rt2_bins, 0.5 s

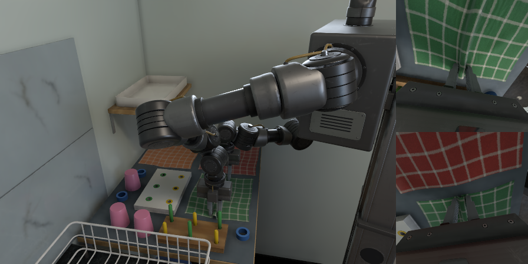R 421 10 854, 0 0 -100, -95 -30 0, 19. L 359 220 854, 0 1 -100, -95 -31 0, 19. Base. Camera -3 888 1531, 48 -76 -44, -86 -52 -3

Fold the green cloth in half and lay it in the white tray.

0 128 127 128 128 128 128 237 128 128 128 128 128 128 237 128 128 128
